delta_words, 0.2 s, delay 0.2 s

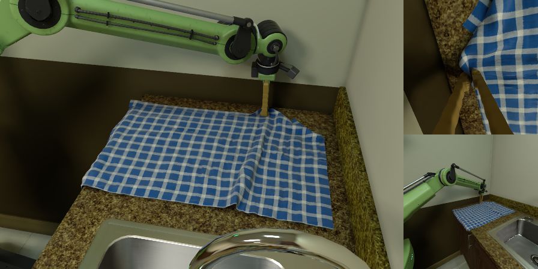R 202 622 982, 8 98 16, -20 18 -96, 2. Camera 1555, 0 59 81, 100 0 0

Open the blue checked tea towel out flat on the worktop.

R right 2 up 2 away 8 tipaway 1 tipright 1 open 18
